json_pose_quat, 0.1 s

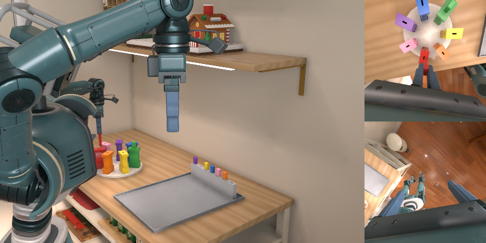R 388 -284 540, 0 0 -100, 0 -100 0, 110. L 27 694 201, 0 0 -100, 23 -97 0, 11. Base. Camera 402 -987 737, 0 96 -28, 100 -1 -1
{"right": {"position": [0.388, -0.284, 0.540], "rotation": [0.000, -1.000, 0.000, 0.000], "gripper": 0.110}, "left": {"position": [0.027, 0.694, 0.201], "rotation": [0.000, 0.993, 0.116, 0.001], "gripper": 0.011}, "base": [0.000, 0.000, 0.000]}

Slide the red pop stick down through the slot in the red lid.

{"right": {"position": [0.388, -0.283, 0.540]}, "left": {"position": [0.020, 0.696, 0.200], "rotation": [0.001, 0.992, 0.128, 0.000], "gripper": 0.000}}
